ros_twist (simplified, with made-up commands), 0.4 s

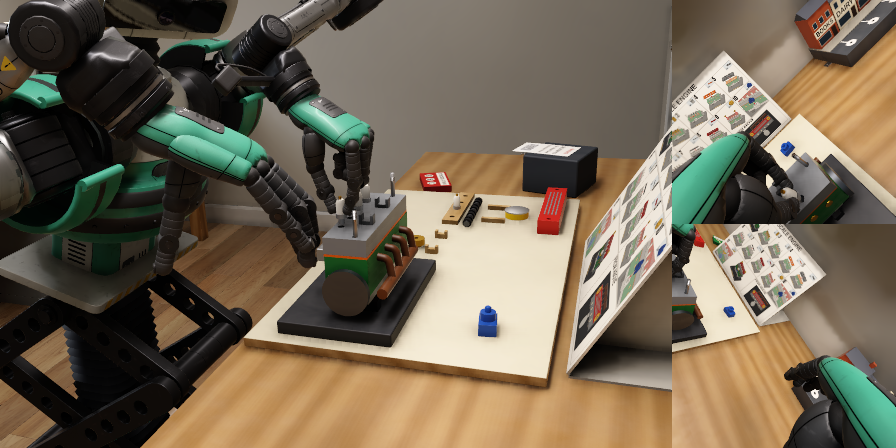R 458 -398 1027, 0 1 -100, 87 50 1, 96, tips 15 -12 123, 21 106 124, 4 106 125, -13 107 122, -28 104 102. L 437 -87 968, 4 0 -100, -98 17 -4, 1, tips 15 -35 124, 16 -56 125, 7 -45 63, -10 -43 56, -22 -41 51. Base. Camera 759 -907 1256, -35 87 -34, 93 36 -6

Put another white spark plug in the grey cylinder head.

right_twist: {linear: {x: 0.000, y: 0.000, z: 0.000}, angular: {x: 0.00, y: 0.00, z: 0.00}}
right_gripper: {position: 0.096}
right_thumb: {thumb_x: 0.000, thumb_y: 0.000, thumb_z: 0.000}
right_index: {index_x: 0.000, index_y: 0.000, index_z: 0.000}
right_middle: {middle_x: 0.000, middle_y: 0.000, middle_z: 0.000}
right_ring: {ring_x: 0.000, ring_y: 0.000, ring_z: 0.000}
right_little: {little_x: 0.000, little_y: 0.000, little_z: 0.000}
left_twist: {linear: {x: 0.000, y: -0.002, z: -0.008}, angular: {x: 0.00, y: 0.00, z: 0.00}}
left_gripper: {position: 0.000}
left_thumb: {thumb_x: 0.003, thumb_y: -0.002, thumb_z: 0.000}
left_index: {index_x: 0.000, index_y: 0.000, index_z: 0.000}
left_middle: {middle_x: 0.000, middle_y: 0.000, middle_z: 0.000}
left_ring: {ring_x: 0.000, ring_y: 0.000, ring_z: 0.000}
left_little: {little_x: 0.000, little_y: 0.000, little_z: 0.000}
cmd_vel: {linear: {x: 0.000, y: 0.000}, angular: {z: 0.000}}
